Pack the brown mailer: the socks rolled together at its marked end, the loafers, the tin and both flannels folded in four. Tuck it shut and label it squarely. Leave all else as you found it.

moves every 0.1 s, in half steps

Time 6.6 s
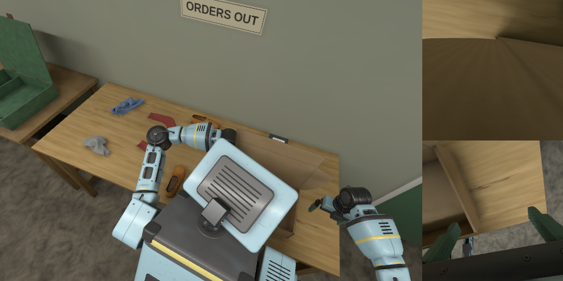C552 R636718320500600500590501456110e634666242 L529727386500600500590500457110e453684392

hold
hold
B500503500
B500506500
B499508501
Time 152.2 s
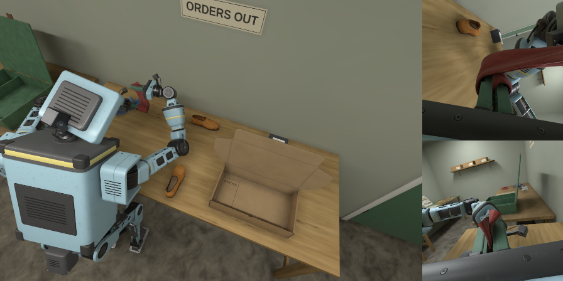C552 R399687483401496515515500599004e468735415 L410722476597521485510416446004e284709460

L500500500
L500500500497500501500
R502500501
hold
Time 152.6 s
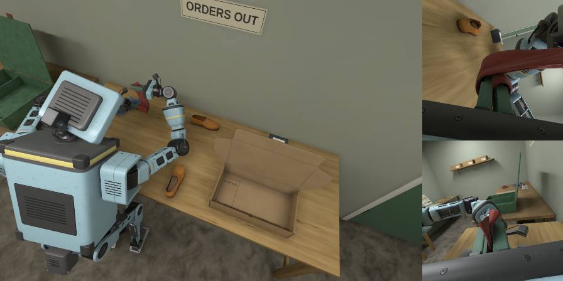C552 R399687483401497515515500599004e468735416 L410722477597521485510415448004e284708460

hold
hold
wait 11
R503494499 L500496500494498501500
R504490501 L500492500490498500500
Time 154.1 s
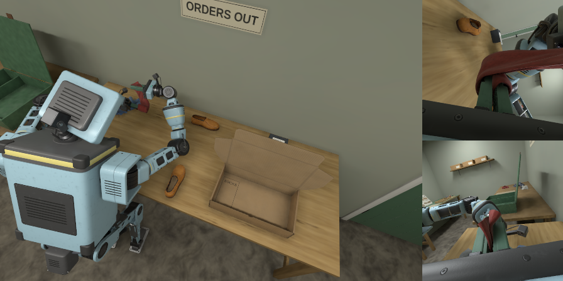C552 R399686483401497515515500599004e468735416 L410721477597521485511414450004e284707460

R506486502499500497500 L501486503487498498500
R508484503499500494500 L501484506482496498500
R508482503500500493500 L501482506479496498500
R507484500502500494500 L499482504481496499500
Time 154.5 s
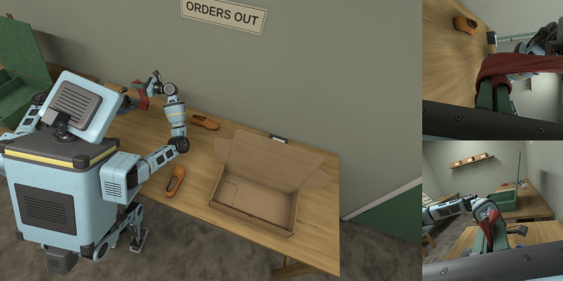C552 R401683484401500515515500599004e469731417 L410717477597517485510408461004e284705460

R506486485506500495500 L499484504481496499500
R503488468512500493500 L499484504478496500500
R501490462514502493500 L502482504478494500500
R500492464516502494500 L501482506481494499500
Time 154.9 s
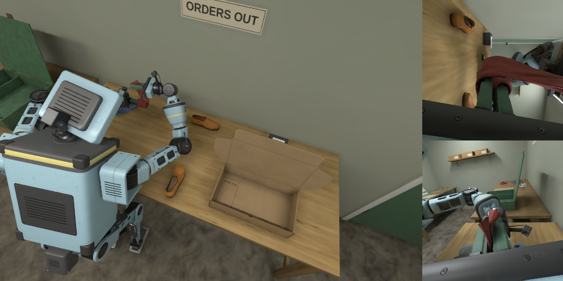C552 R401680477401503516515490598004e471730415 L411713478598514486510404475004e285700460

R502496465516500494500 L501484506481496499500
R501498467514498493500e520498482 L500484507479496498500
R500500468514500493500e518498484 L500484507479494498500
R497502472516500491500 L500482507479494498500
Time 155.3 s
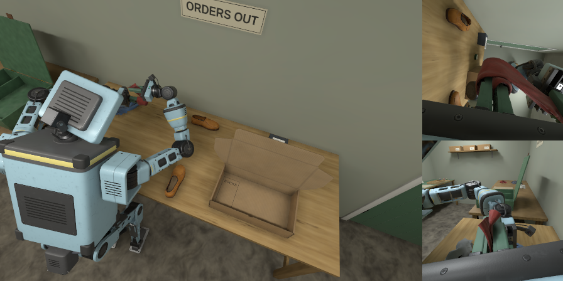C552 R401680471401505516514480597004e475731411 L411709479599511487509401488004e285696460

R496506473516498491500 L500482507479494498500
R497508476514498493500 L499484509479494498500
R496508481516498494500 L499484509479494498500
R497508483516498494500 L499482509479494498500
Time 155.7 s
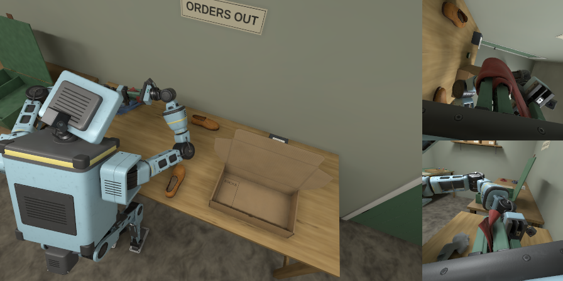C552 R400682466402509515511466593004e476733409 L411704480599507490508400504004e285693459

R498510484514498493500 L499482509479494498500
R500512486514498493500 L500482510479494498500
R501512488516498494500 L500482510481494496500
R501512491516496494500 L499482512481494496500
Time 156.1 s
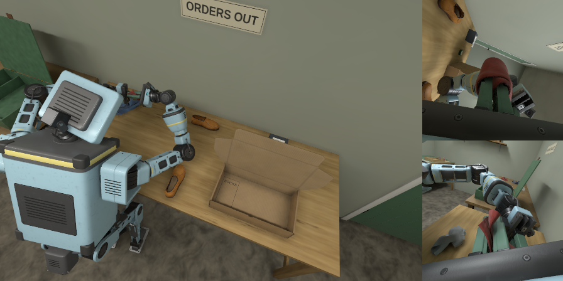C552 R400684463402511515508454589004e476735408 L411700481600504492505402518004e285689459

R502512494514496493500 L499482512479492498500
R502512497513496495500 L499482512479492498500
R504512498515496496500 L499482509481494496500
R506512502516496494500 L498480511479494495500
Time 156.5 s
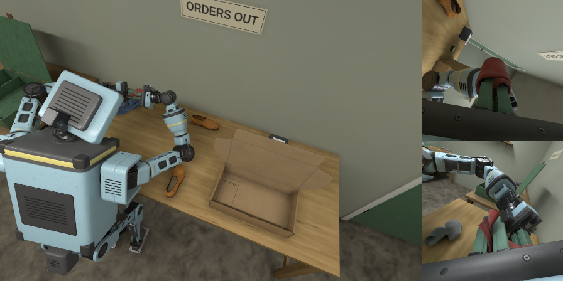C552 R401687463402513513503444583004e476736408 L411696482600501495502405532004e285686458

R507512505516496494500 L499480512479492495500
R505510506515494496500 L499480512481492496500
R506510509515494496500 L498480511481492496500
R508508510515494496500 L498480511479492495500
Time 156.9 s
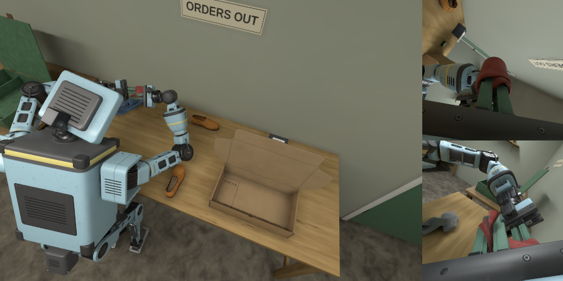C552 R402689464402515510498434575004e474737409 L411692483600498500498411545004e285685458

R507508512516494494500 L499478512480492494500e497494498
R507506512515494496500 L499478512480494494500e499490497
R508504513512494496500 L498478511482494495500e498496499
R508504513512494496500 L498482511483494496500e496500499
